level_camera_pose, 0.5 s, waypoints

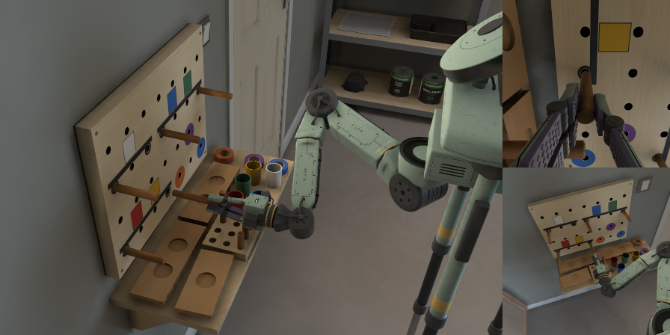R -83 959 1116, -95 -1 32, 1 -100 0, 17. Base. Camera 1100, 1 60 80, 100 -2 0
R479740529405499532501400500017 B500500500

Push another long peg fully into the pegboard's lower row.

R475740530405500532500400500000
